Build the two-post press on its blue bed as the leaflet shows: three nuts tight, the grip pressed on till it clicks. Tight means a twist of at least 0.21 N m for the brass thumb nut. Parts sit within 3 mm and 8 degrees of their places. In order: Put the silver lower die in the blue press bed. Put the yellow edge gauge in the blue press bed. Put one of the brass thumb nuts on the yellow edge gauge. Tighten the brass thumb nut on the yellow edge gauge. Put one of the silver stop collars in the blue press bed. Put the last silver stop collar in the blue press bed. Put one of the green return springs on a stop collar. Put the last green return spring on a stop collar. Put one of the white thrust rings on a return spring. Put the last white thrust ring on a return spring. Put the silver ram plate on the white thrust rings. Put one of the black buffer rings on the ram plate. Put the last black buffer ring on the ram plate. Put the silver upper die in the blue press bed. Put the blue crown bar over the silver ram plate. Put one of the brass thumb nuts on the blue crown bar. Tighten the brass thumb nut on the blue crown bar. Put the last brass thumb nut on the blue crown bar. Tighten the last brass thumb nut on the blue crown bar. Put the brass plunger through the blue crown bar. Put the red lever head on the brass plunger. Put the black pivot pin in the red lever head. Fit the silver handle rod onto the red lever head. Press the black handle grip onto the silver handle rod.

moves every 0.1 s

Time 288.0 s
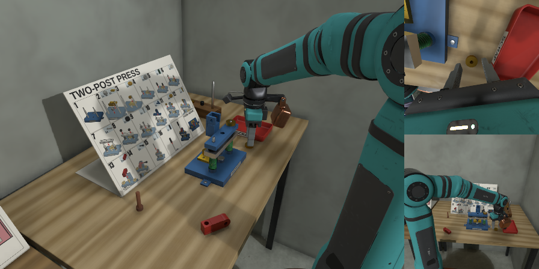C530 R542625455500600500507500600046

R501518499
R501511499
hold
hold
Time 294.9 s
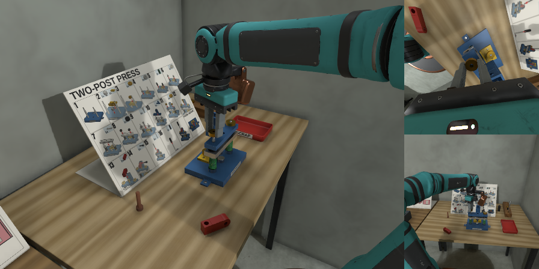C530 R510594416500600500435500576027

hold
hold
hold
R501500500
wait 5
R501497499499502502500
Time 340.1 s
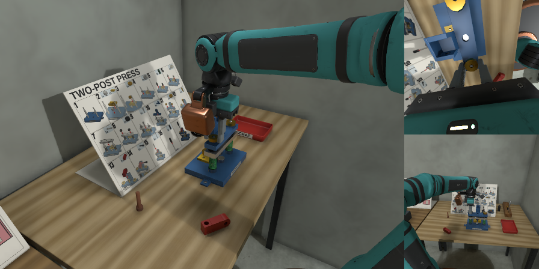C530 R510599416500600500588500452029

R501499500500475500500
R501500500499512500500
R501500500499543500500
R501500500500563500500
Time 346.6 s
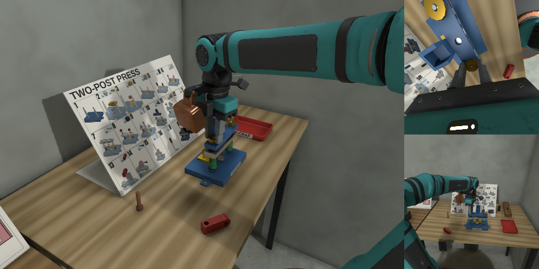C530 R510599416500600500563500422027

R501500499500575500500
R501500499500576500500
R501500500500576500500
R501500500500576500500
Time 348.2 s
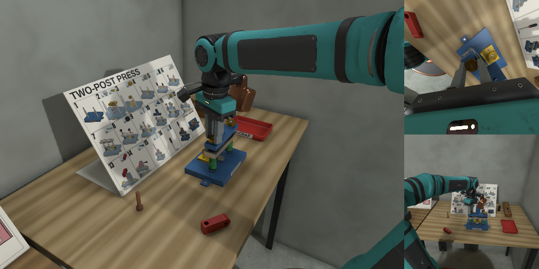C530 R510599416500600500450500587027

R501499500500576500500
R501499500500576500500
R501499500500572500500
R501499500500553500500
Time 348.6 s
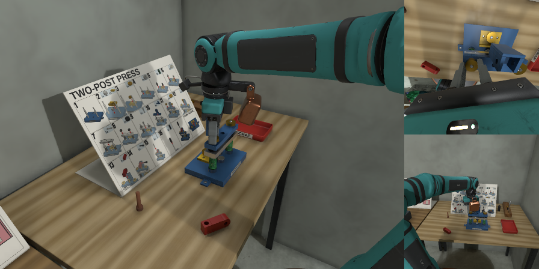C530 R510599416500600500528500596027

hold
hold
hold
hold
hold
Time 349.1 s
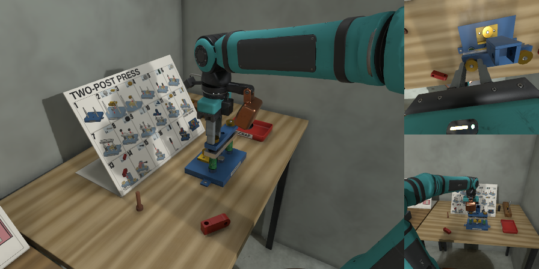C530 R510599416500600500544500590027

R501499500500500500515
R501499500500495500506
R501499500500476501500
R501499499500454501500
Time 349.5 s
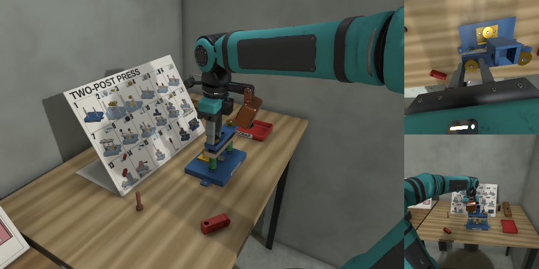C530 R510599416500600500539500592033

R501499499500436500500
R501499499500428500500
R501499499500425500500
R501499499500425500500
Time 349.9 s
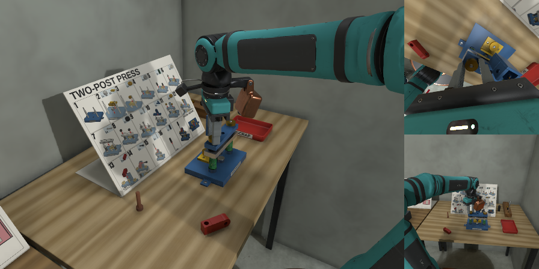C530 R510599416500600499468501595033

R501499499501424500500
R500499500501424501500
R500499500500424501500
R501499500500425500500
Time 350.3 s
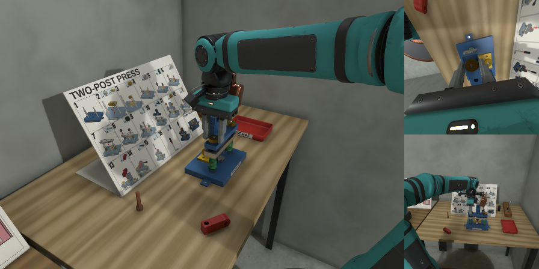C530 R510599416500600500409500540033

R501499499500425500500
R501499499500425500500
R501499499500424501500
R501499500500424501500
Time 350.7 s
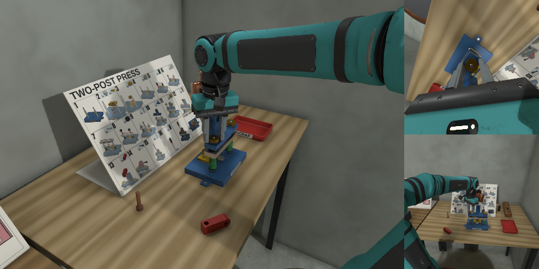C530 R510599416500600500408500461033

R501499500500424501500
R501499499500425500500
R501499499500425500500
R501499499500425500500
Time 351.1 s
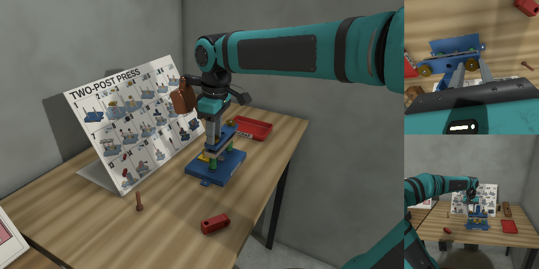C530 R510599416500600500467500406033

R501499500500424500500
R501499500500424500500
R501499500500424500500
R501499499500424500500
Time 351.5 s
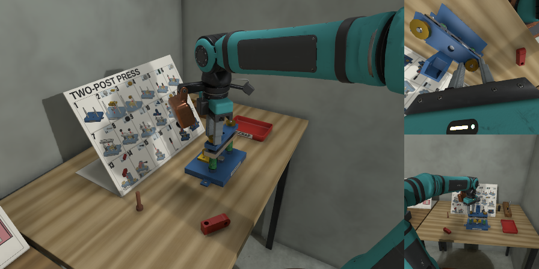C530 R510599416500600500537500407033

R501499499499425500500
R500499499499429500486
R500499500500448500500
R501500500500475500500
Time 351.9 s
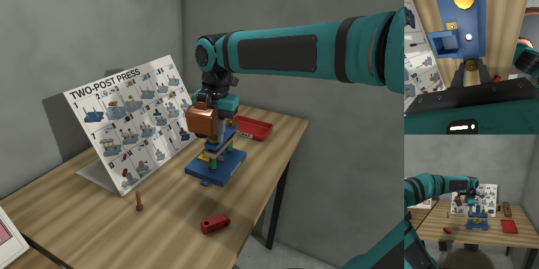C530 R510599416500600500595500469027

R501500500500512500500
R501500500500543500500
R501500500500563500500
R501500500500572500490
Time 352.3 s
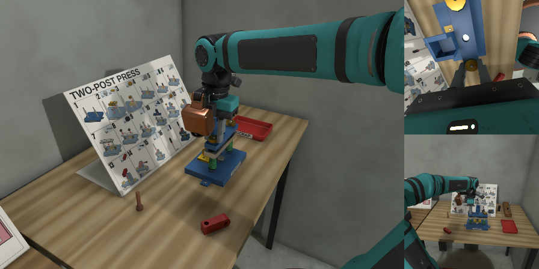C530 R510599416500600500583500444027

R501500500500575500500
R501500500500575500500
R501500500500575500500
R501500500500575500500
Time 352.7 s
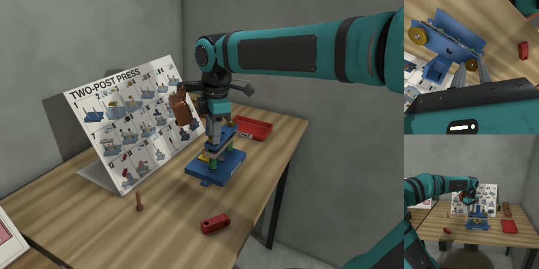C530 R510599416500600500517500401027

R501500500500576500500
R501500500500576500500
R501500500500576500500
R501500500500576500500
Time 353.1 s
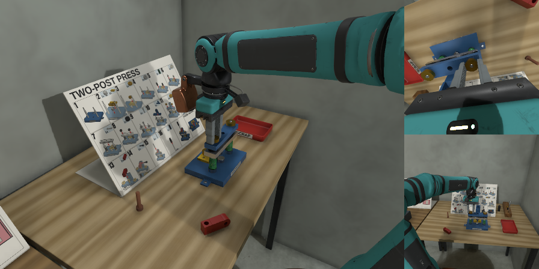C530 R510599416500600500439500421027

R501500500500576500500
R501500499500578500490
R501499499500577500500
R501499499500577500500
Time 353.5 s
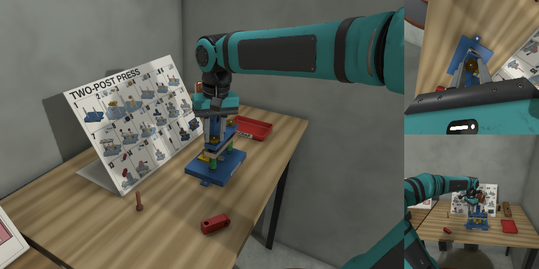C530 R510600416500600499400499491027

R501499500500576499500
R501499500500577499500
R501499500500577499500
R501499499500577500500
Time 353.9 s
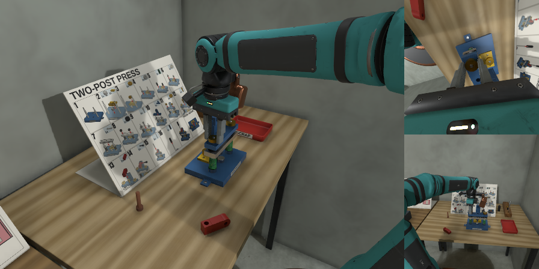C530 R510600416500600500426500567028

R500499499500576500500
R500499499500577500500
R501499500500577500500
R501499500500573500500
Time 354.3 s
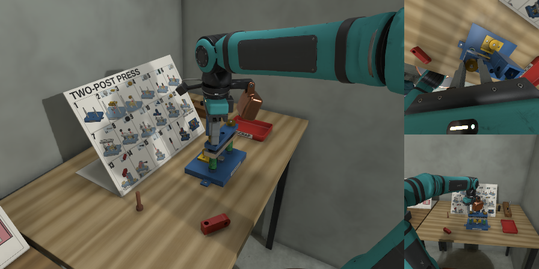C530 R510600416500600500499500600028

R501499500500554500500
hold
hold
hold
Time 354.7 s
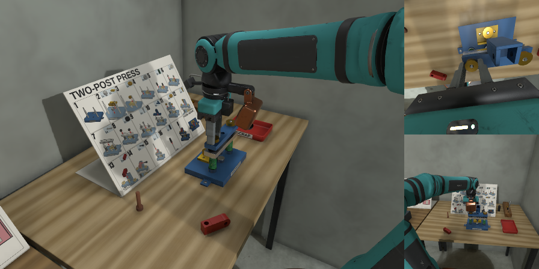C530 R510600416500600500543500590029

hold
hold
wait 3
R501499499500515500500
R501499499500527500500
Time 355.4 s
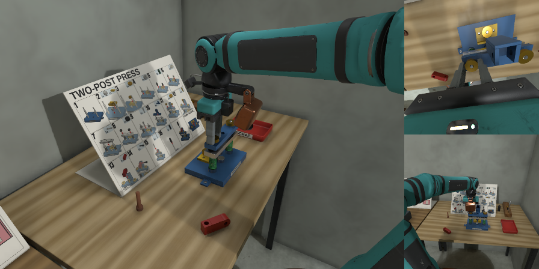C530 R510600416500600500550500587028

R501499499500528500500
hold
hold
hold
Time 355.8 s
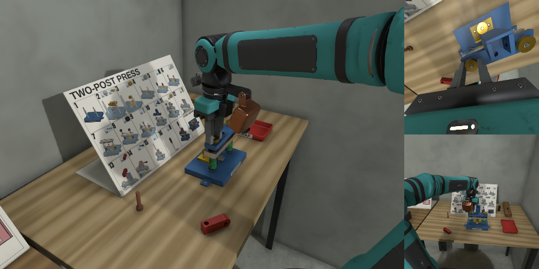C530 R510600416500600500565500576027

hold
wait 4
R501499500500501500514
R501499500500501500512
hold
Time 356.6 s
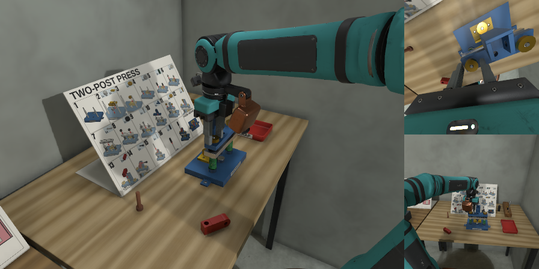C530 R510600416500600500566500576037

hold
hold
hold
R501489499
R500477500
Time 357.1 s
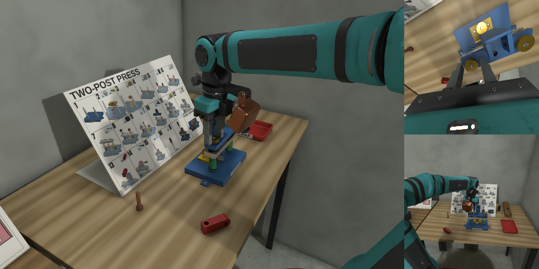C530 R510598416500600500566500575039

R500459502
R499449509500500500503
R496454527
R493467546500500500494
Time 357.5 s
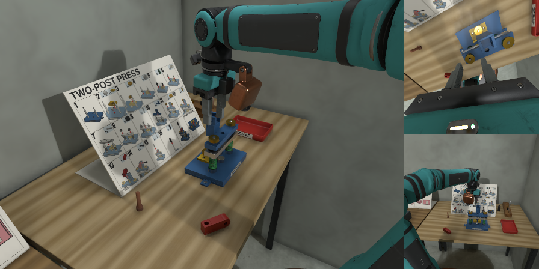C530 R509584420500600500566500575042

R490483562
R489493569500500500497
R489498572
R489501572
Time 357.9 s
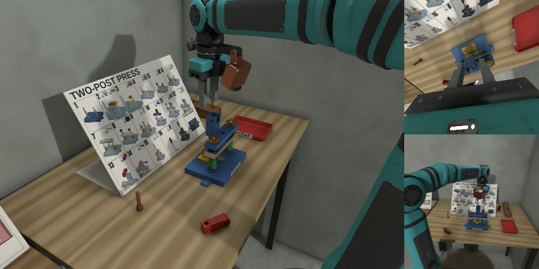C530 R506582442500600500566500575035

R488504572500499500500
R488506571500496500500
R488508571501490500503
R488509570501484500500
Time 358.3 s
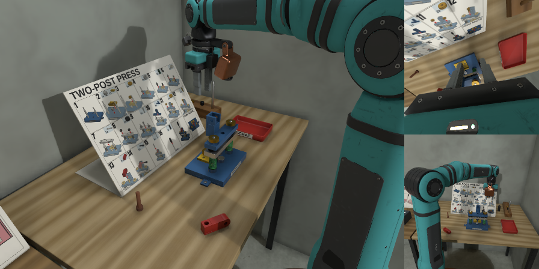C530 R502584464500600499562501579038

R489511570501480500496
R488512570501478500500
R489514570501478501500
R489516569501477501500
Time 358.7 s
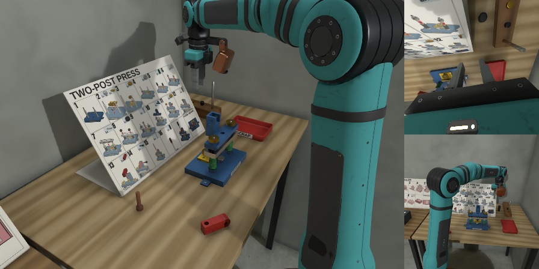C530 R499587484500600499544501590034

R489519568501477500500
R489521567501477500500
R489525565501477500500
R489529563501477500500
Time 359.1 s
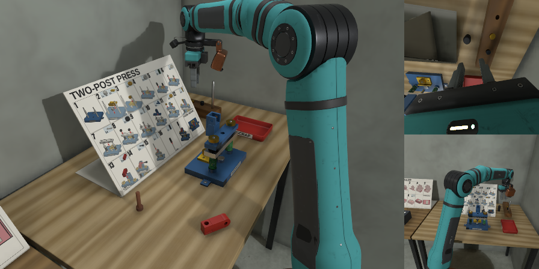C530 R495595508500600499517501598034

R490537558501477500500
R491543551501478500500
R494543536501482501500
R497538521501487501500
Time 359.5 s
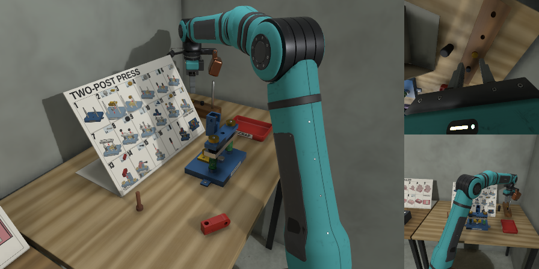C530 R492608524500600500494501600034

R499524509501492501500
hold
hold
hold
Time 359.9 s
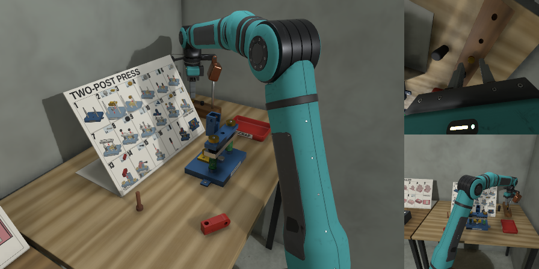C530 R492613525500600500489500599034

hold
hold
hold
hold
R500498498
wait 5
R501506499
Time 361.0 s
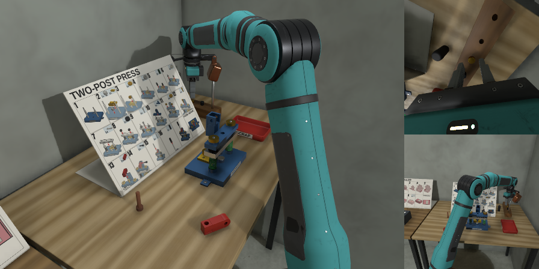C530 R492613525500600500489500599034

R501515499
R501519499
R500518499
R500511499
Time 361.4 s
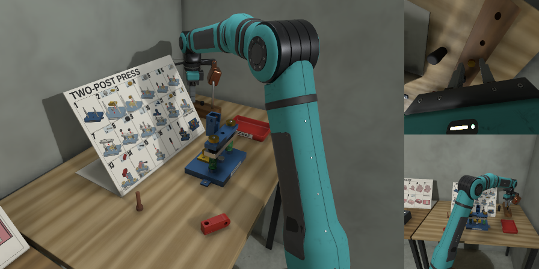C530 R492618525500600500489500599034

hold
hold
R501499499500500500466
hold
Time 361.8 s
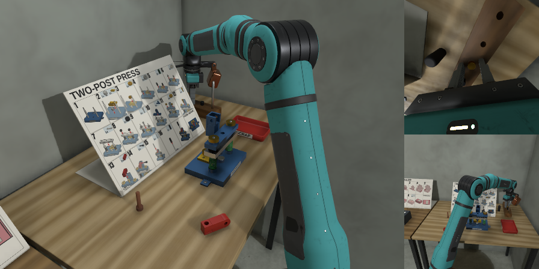C530 R492620525500600500489500599023

hold
hold
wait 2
R501489499
R501479499
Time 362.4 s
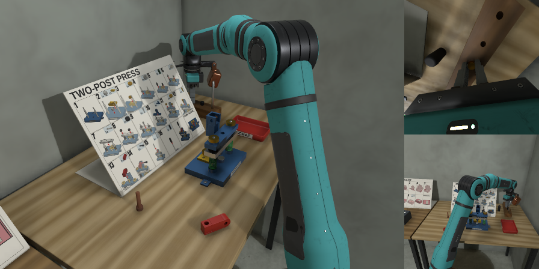C530 R492620525500600500489500599016

R501465499
R500456499
R500458499
R501466499
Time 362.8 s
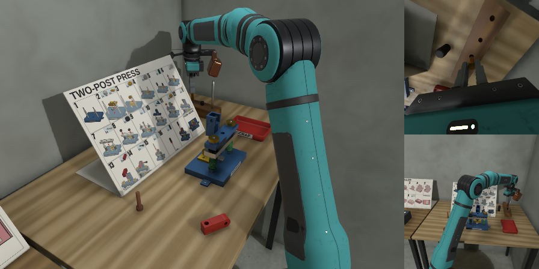C530 R492607525500600500490500599016

R501478499
hold
hold
hold
hold
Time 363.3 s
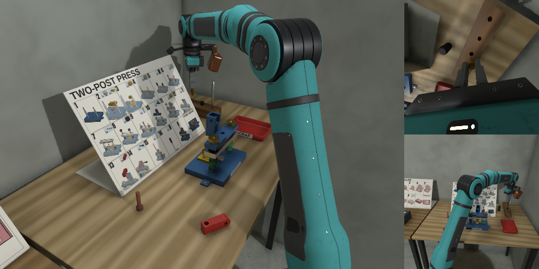C530 R492604525500600500489500599016

R508493492
R516486484
R525478469
R529472456
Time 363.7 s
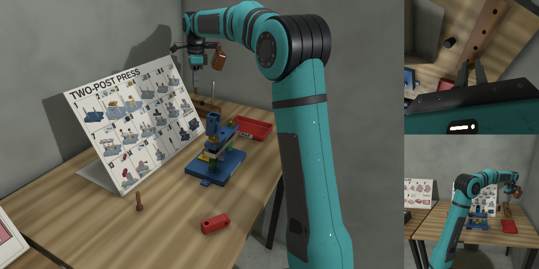C530 R496600520499600500490500599016

R530470445
R530470440500501499500
R528472437500503499500
R526473435499506499500
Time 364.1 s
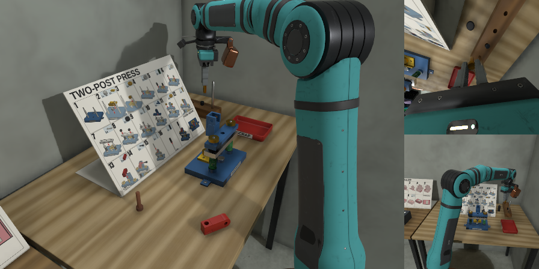C530 R505591502500600501491499600016

R524475434499510500500
R523476433499513500500
R522478432500515500500
R521479431500516500500
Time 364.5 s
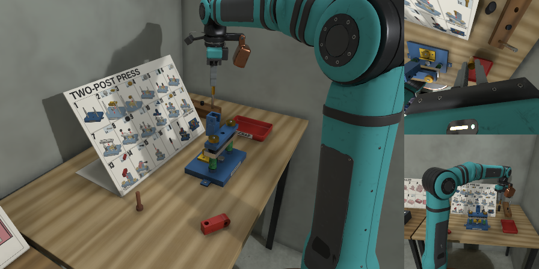C530 R511585484500600500503500600016

R520481430500516500500
R518483429499517500500
R517486428499517500500
R515489428499517500500
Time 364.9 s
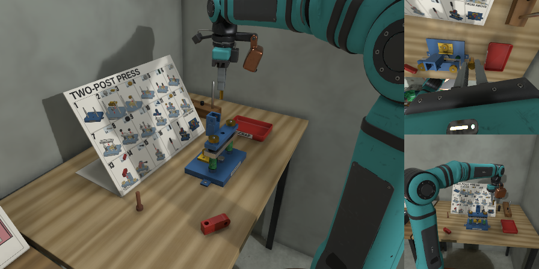C530 R517579459500600500523500597016

R512494427500516500500
R508500428500516500500
R501512432500516500500
R495524440499516500500
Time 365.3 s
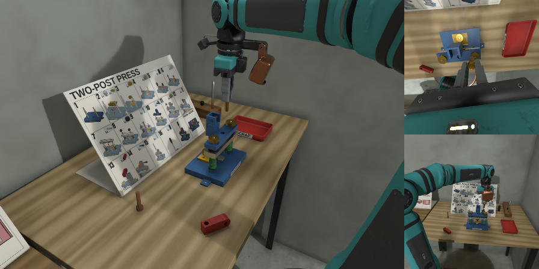C530 R519580439500600501538499592016

R492531457499513500500
R492531474499509500500
R495521488
R497512495
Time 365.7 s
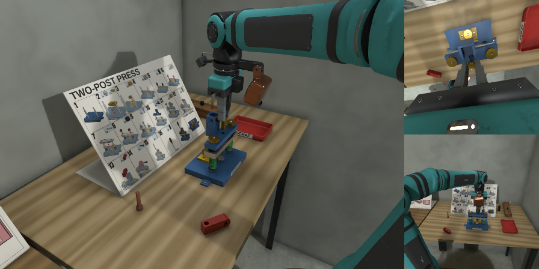C530 R517590428500600500549500587016

R499503498
hold
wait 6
R501500500
hold
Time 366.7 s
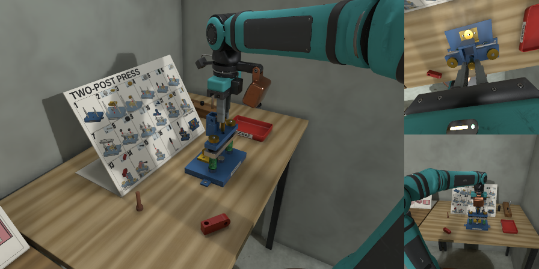C530 R516590428500600500549500587016

hold
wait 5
R501500499
R501502499500500501500
R501504499
